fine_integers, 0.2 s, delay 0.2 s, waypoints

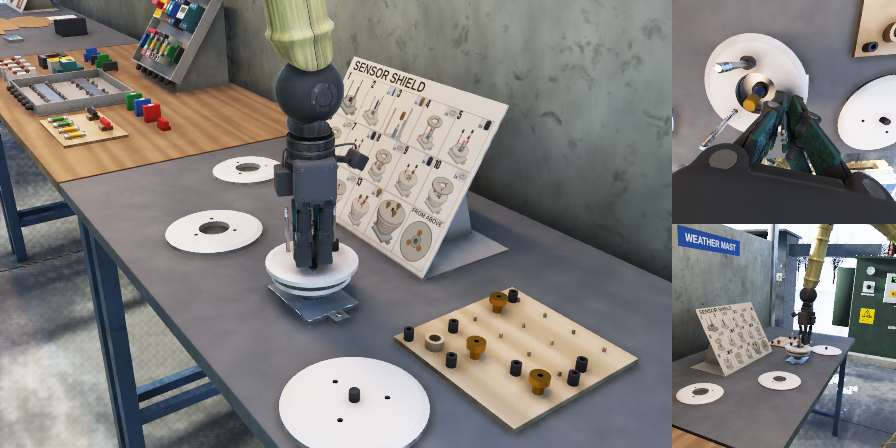R 590 -362 102, 0 0 -100, -74 -68 0, 7. Camera -137 -812 555, 78 44 -43, 49 -87 0
59006,-36185,10241,28707,-12635,-13,688

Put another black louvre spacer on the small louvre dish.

58972,-36168,9769,28705,-12627,12,0
